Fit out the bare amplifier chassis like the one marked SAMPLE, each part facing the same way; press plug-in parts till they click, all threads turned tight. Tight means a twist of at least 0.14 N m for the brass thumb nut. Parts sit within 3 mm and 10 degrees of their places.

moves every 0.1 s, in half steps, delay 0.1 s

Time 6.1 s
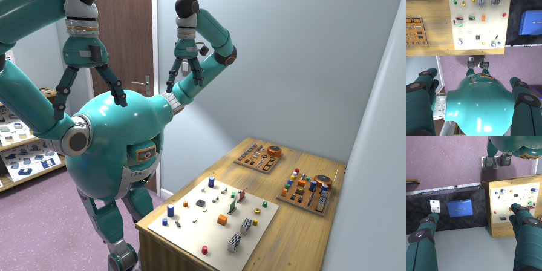C523 R437537386500600500561500579126t500425646i512574647m488574647e373515397 L486539460500600501438500421126t500575645i512426647m488426647e523517513

hold
E513500
E538499
E572499
E603498
E626497
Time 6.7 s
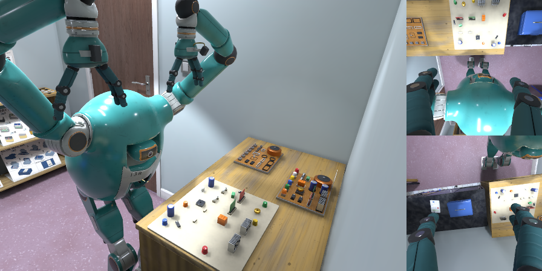C523 R437537386500600500561500579126t500425646i512574647m488574647e373515397 L486539460500600501438500421126t500575645i512426647m488426647e523517513

E635497
E630497
E611498
E580499
hold
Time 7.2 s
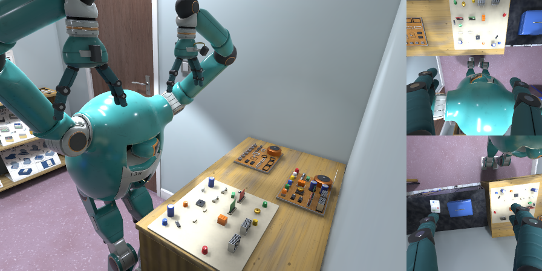C523 R437537386500600500561500579126t500425646i512574647m488574647e373515397 L486539460500600501438500421126t500575645i512426647m488426647e523517513

hold
hold
hold
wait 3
L502500498
L511500489498494502500
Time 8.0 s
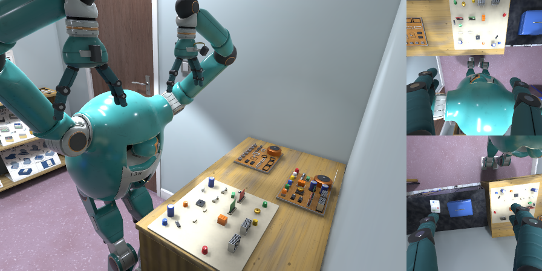C523 R437537386500600500561500579126t500425646i512574647m488574647e373515397 L486539460500600501438500421126t500575645i512426647m488426647e523517513

L533502472494486503500
L562506451491474505500
L594512434489462505500
L629524424487450505500e532542484
L663538426488440503500e538552482
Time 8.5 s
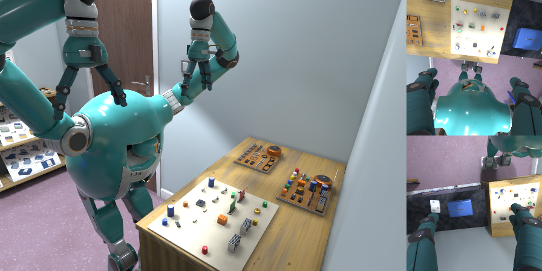C523 R437537386500600500561500579126t500425646i512574647m488574647e373515397 L499540450497600495454494411126t500575645i512426647m488426647e526521511

L694558438490432499500e540556484
L716578460495424493500e542564489
L730598492501420490500e539564492
L730612528510420485500e537570494
L716618563516424482500e535570496
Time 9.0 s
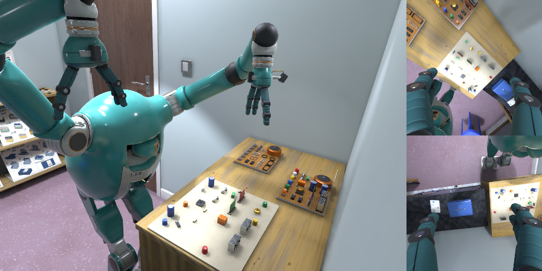C523 R437537386500600500561500579126t500425646i512574647m488574647e373515397 L552558437504599489517489402126t500575645i512426647m488426647e536536507

L691618588520430480500e530564501
L661608605524438481500e521554506
L627590607524448483500e520552504
L594568597522460484500
L562548574517472488500
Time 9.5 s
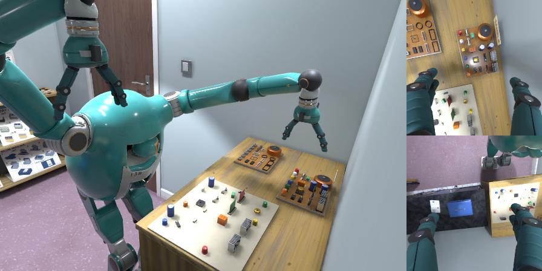C523 R437537386500600500561500579126t500425646i512574647m488574647e373515397 L600588461518597516570499429126t500575645i512426647m488426647e544553506

L533526544511484491500
L512510517
hold
hold
hold
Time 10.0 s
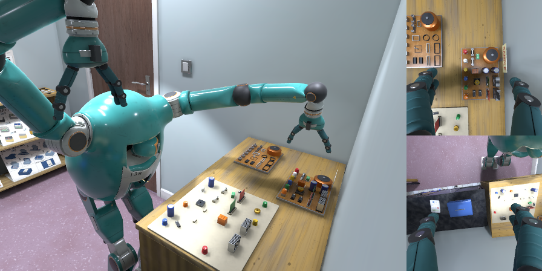C523 R437537386500600500561500579126t500425646i512574647m488574647e373515397 L609594472521594527579500439126t500575645i512426647m488426647e545557507

L498500498
L493498489498506502500
L483498472496516504500
L469496452493528507500
L453494436491538509500
L438490425489546511500
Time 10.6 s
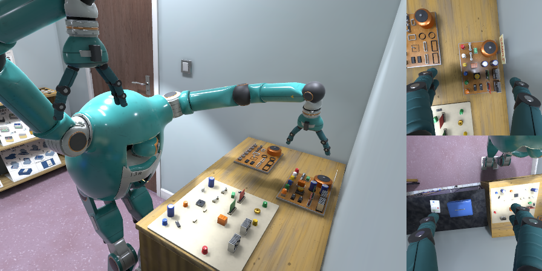C523 R437537386500600500561500579126t500425646i512574647m488574647e373515397 L605594466521595522571500430126t500575645i512426647m488426647e545557508

L421486417489556511500
L405482415488564513500
L388478419486568513500
L373476427486572513500
L364474440489574511500e499490508
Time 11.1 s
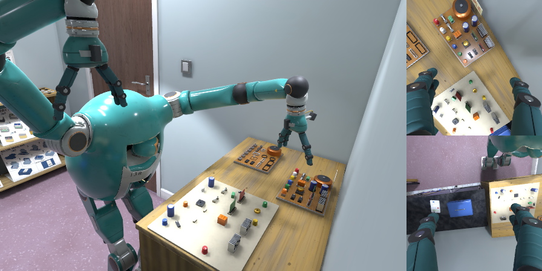C523 R437537386500600500561500579126t500425646i512574647m488574647e373514397 L582590444517598501525496403126t500575645i512426647m488426647e545556509

L360474456489574509500e497486512
L360476472491572509500e498488514
L366482489495568507500
L379480500495562506500
L394488510495554506500
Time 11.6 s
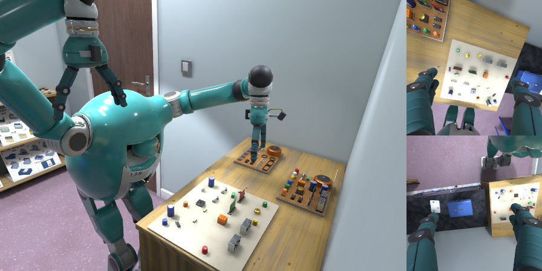C523 R437537386500600500561500579126t500425646i512574647m488574647e373514397 L545583433505599484459488409126t500575645i512426647m488426647e545553511

L414492514498544504500
L434494515500534504500e499494508
L456496513500524504500
L477498507500512502500
L492500503500504500500
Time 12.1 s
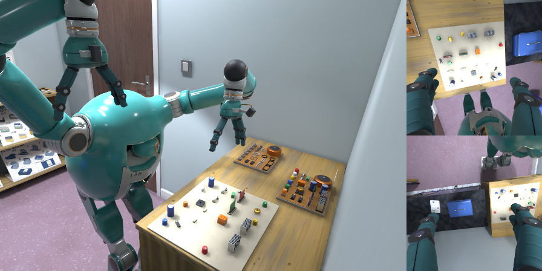C523 R437537386500600500561500579126t500425646i512574647m488574647e373515397 L523581436496598482429484432126t500575645i512426647m488426647e545552513

L498500500
hold
hold
L503508492500508500500
L504520480502516498500
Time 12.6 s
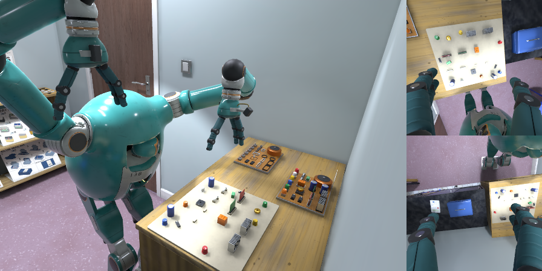C523 R437537386500600500561500579126t500425646i512574647m488574647e373515397 L522581436496598482428485433126t500575645i512426647m488426647e545552512

L506536464503526494500
L508552451503538490500t500496500i500504500m500504500
L511568437505554491500t500488500i500512500m500512500
L515578425507564489500t500488500i500512500m500512500
L515586419507566489500t500490500i500511500m500511500
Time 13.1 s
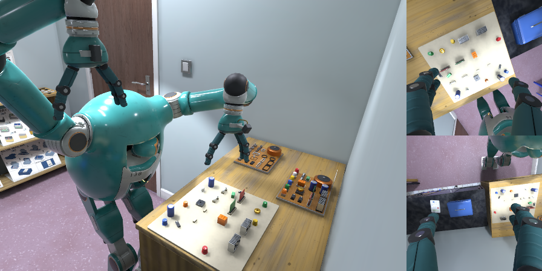C523 R437537386500600500561500579126t500425646i512574647m488574647e373515397 L524592426496599486410490458123t500571646i512431647m488431647e544558502

L513586417505568491500t500493500i500511500m500511500
L513586417505568491500t500494500i500511500m500511500
L513584419507566493500t500494500i500511500m500511500
L512578429507560493500t500494500i500511500m500511500
L511568439505552494500t500493500i500511500m500511500
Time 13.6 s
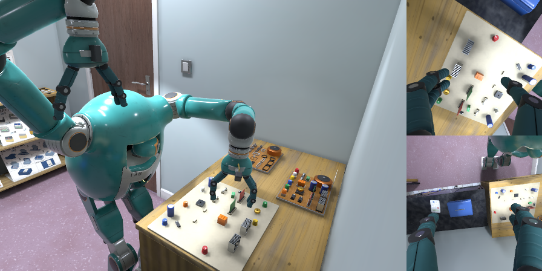C523 R437537386500600500561500579126t500425646i512574647m488574647e373515397 L528616404497600496402498520092t500557646i512448647m488448647e534569479

L510556451502542496500t500492500i500511500m500511500
L506544462502530498500t500492500i500512500m500512500
L505532476500520498500t500491500i500512500m500512500
L502522486500512498500t500491500i500512500m500512500
L503514494500506498500t500491500i500512500m500512500
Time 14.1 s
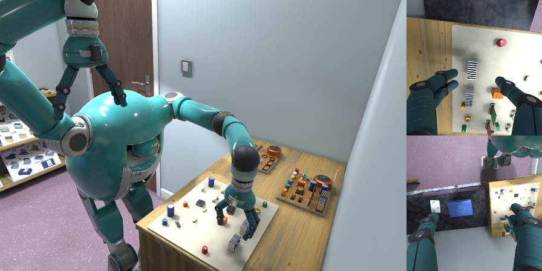C523 R437537386500600500561500579126t500425646i512574647m488574647e373515397 L530630392499600500415499553065t500547646i512464647m488464647e523575466

L502508496t500490500i500507500m500507500
Lt500488500i500506500m500506500
Lt500488500i500504500m500504500
Lt500491500i500501500m500501500
Lt500493498i500508498m500508498
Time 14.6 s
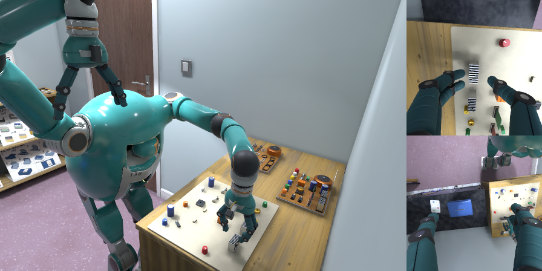C523 R437537386500600500561500579126t500425646i512574647m488574647e373515397 L530632391500600501417499555038t500531646i512476647m488476647e521576464

Lt500496500i500502500m500502500
Lt500493498i500505499m500505499
Lt500486496i500508497m500508497
Lt500499500i500498500m500498500
L500502500
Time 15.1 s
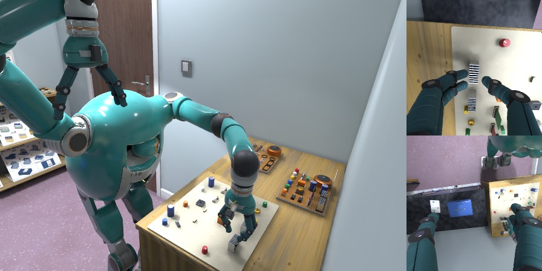C523 R437537386500600500561500579126t500425646i512574647m488574647e373515397 L530632391500600501416499555021t500520644i512482646m488482646e521576464

L500510500
L500518500
L500524498
L502526498500502500500
L502522500
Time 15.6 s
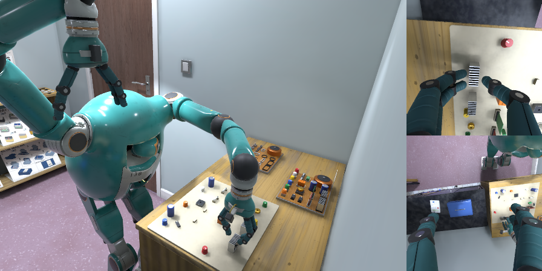C523 R437537386500600500561500579126t500425646i512574647m488574647e373515397 L530635391500600501416499555027t500522645i512479646m488479646e521578464

L500514500500500500500
L500510500
Lt500496500i500503500m500503500
L500502500i500504500m500504500
Lt500496500
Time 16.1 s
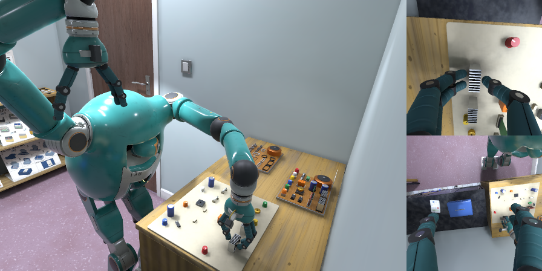C523 R437537386500600500561500579126t500425646i512574647m488574647e373515397 L530639391500600501417499555026t500522645i512479646m488479646e521580464

Lt500496500i500504500m500504500
Lt500496500i500504500m500504500
Lt500501500i500504500m500504500
Lt500498500i500501500m500501500
Lt500493497i500504498m500504498
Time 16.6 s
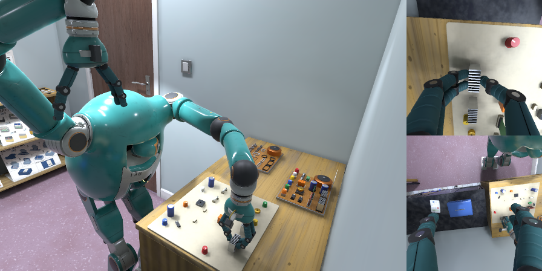C523 R437537386500600500561500579126t500425646i512574647m488574647e373515397 L530639391500600501417499555018t500518646i512483647m488483647e521580464

Lt500487495i500506497m500506497
Lt500486494i500508497m500508497
Lt500487495i500509497m500509497
hold
hold
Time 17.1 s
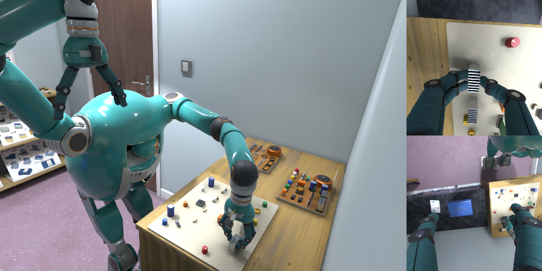C523 R437537386500600500561500579126t500425646i512574647m488574647e373515397 L530639391500600501417499555015t500516645i512484646m488484646e521580464

L500486500t500489496
L502470504
L508452521
L519442542
L536452577
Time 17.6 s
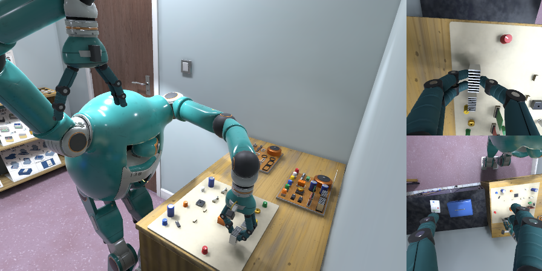C523 R437537385500600500561500579126t500425646i512574647m488574647e373515397 L531632394500600501417499556015t500516645i512484646m488484646e523577466

L550472608
L556492623
L556502625
L556506625500500500500
L556506625
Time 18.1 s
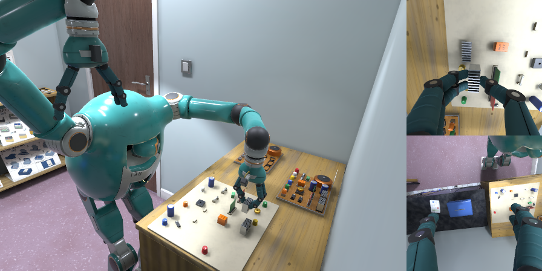C523 R437537386500600500561500579126t500425646i512574647m488574647e373515397 L545627424500600500417500555015t500516645i512484646m488484646e543574494

L556506625
L556508625
L556506625502500500500e505488619
L556506625e495484614
L558506625e485482615
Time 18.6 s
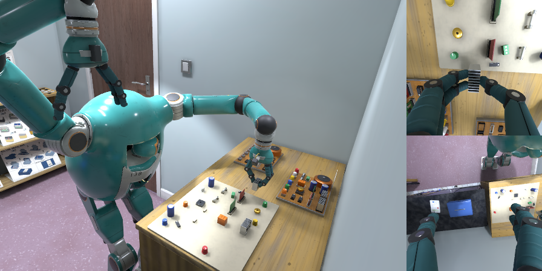C523 R437537386500600500561500579126t500425646i512574647m488574647e373515397 L560628458501600500417501555015t500516645i512484646m488484646e550574528

L556508625500500500500
L556506625
L554506623
L552504611
L545506596502498498500
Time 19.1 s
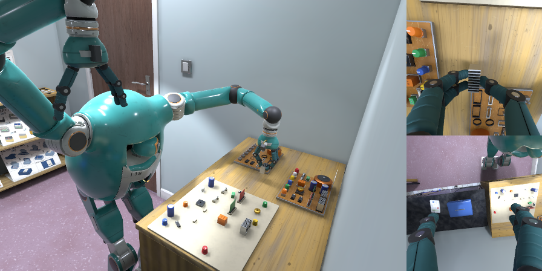C523 R437537386500600500561500579126t500425646i512574647m488574647e373514397 L574630489501600500417501556015t500516645i512484646m488484646e544569557

L534510576
L525510559
L518510540
L511510525
L507510513
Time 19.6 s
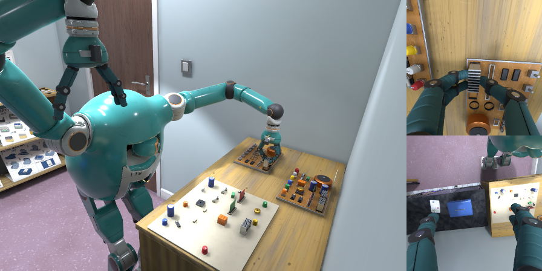C523 R437537386500600500561500579126t500425646i512574647m488574647e373514397 L583633509501600500416501555015t500516645i512484646m488484646e538566568

L504508504
hold
hold
hold
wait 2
L498502496496502500500
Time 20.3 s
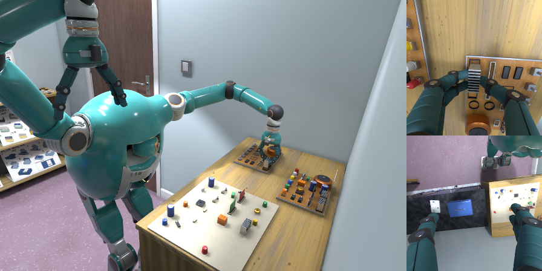C523 R437537386500600500561500579126t500425646i512574647m488574647e373514397 L584634510501600500416501555015t500516645i512484646m488484646e538566568

L497506494496502498500
L496508496
L496508498498500500500
L498508498
L500508500
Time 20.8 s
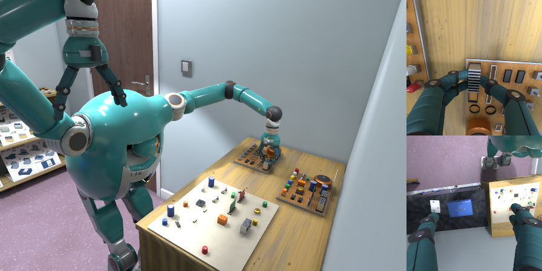C523 R437537386500600500561500579126t500425646i512574647m488574647e373514397 L583636509502600498417503555015t500516645i512484646m488484646e537567569

L500506500
L500506500
L500506500
L500506498
L498506498
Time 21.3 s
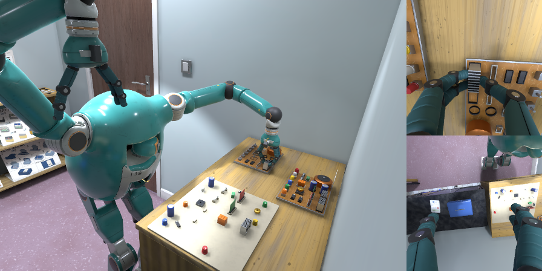C523 R437537386500600500561500579126t500425646i512574647m488574647e373514397 L583637509502600498417503555015t500516645i512484646m488484646e537567569

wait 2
Lt500492497i500507498m500507498
Lt500497499i500502499m500502499
Lt500501500i500499500m500499500
Lt500502500i500498500m500498500
Lt500503500i500497500m500497500
Lt500503500i500497500m500497500
hold
Lt500503500
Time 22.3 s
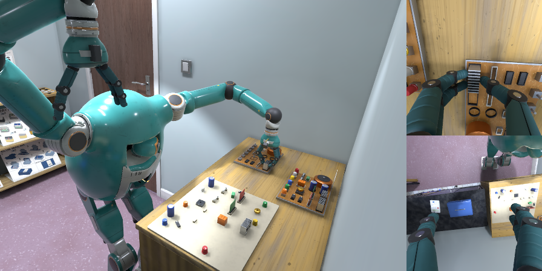C523 R437537386500600500561500579126t500425646i512574647m488574647e373514397 L583637509502600498417503556023t500520645i512480646m488480646e538567569

Li500499500m500499500
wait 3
L500486500
L496472496500498500500
L482458484500490500500
L463454470500478500500t500504500i500496500m500496500
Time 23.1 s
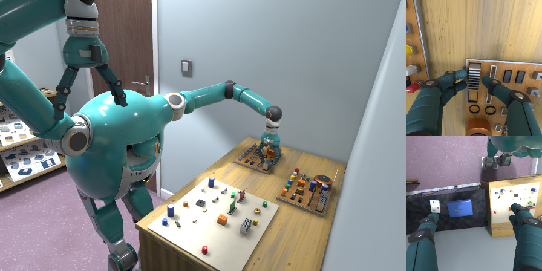C523 R437537386500600500561500579126t500425646i512574647m488574647e373514397 L583634508502600498417503555026t500522645i512479646m488479646e537566569

L440462447500464502500
L420480428500452504500i500496500m500496500e513494475
L411496419500446504500
L409504419500444502500
L407510419500444502500
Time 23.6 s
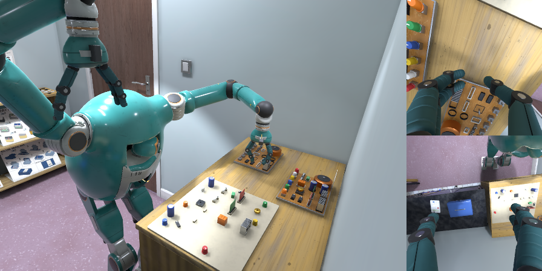C523 R437537386500600500561500579126t500425646i512574647m488574647e373514397 L565627493502600499403502523034t500526645i512475647m488475646e540565564

L407510419500444504500
L409510419500442504500
L409510419500442502500
L409510419500444502500e523514406
L409510419500444502500e516508395
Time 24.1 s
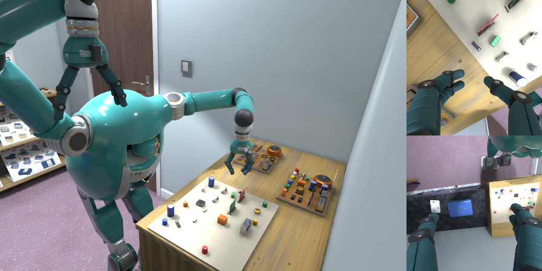C523 R437537386500600500561500579126t500425646i512574647m488574647e373514397 L540630471501600500404501470035t500526645i512475647m488475646e548571545

L407508419500444502500
L408508421500444502500
L417510430500450502500
L428510439500456502500
L445512451500464502500
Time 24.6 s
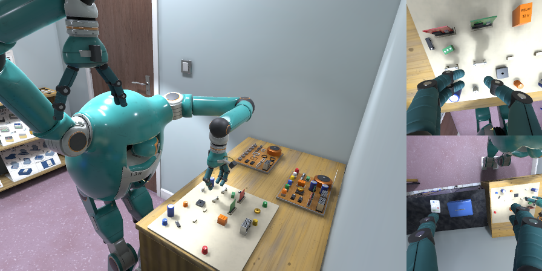C523 R437537386500600500561500579126t500425646i512574647m488574647e373514397 L516632450500600501430501428035t500526645i512475647m488475646e549574515

L458512463500474502500
L471512475500482500500
L482512484498488500500
L493510491
L498506498
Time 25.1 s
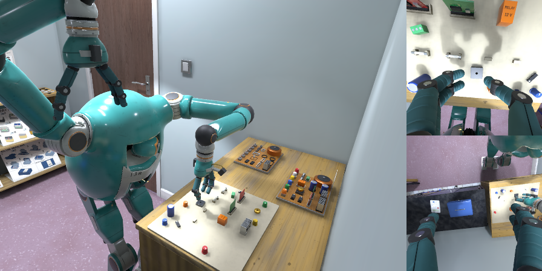C523 R437537386500600500561500579126t500425646i512574647m488574647e373514397 L505635441500600501449501414035t500526645i512475647m488475646e546577502

L500502500
hold
hold
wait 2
L498510500
L498520500
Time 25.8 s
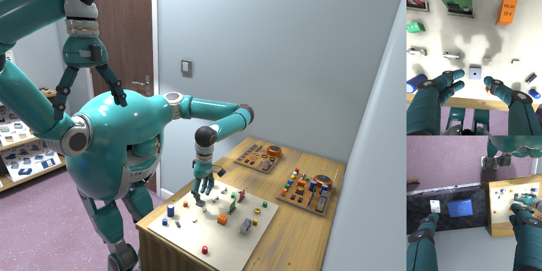C523 R437537386500600500561500579126t500425646i512574647m488574647e373514397 L505636440500600501449500414035t500526645i512475647m488475646e546578502

L498526500
L500524500
L500520500
L500516500
L500510500
